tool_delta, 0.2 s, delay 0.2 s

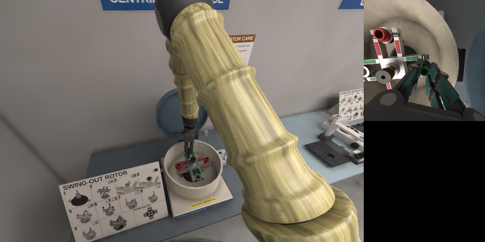R 41 667 588, -1 100 0, 11 0 99, 18. Base. Camera 855, 0 62 79, 100 0 0

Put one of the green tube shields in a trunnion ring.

R500500508500500500482 B500500500
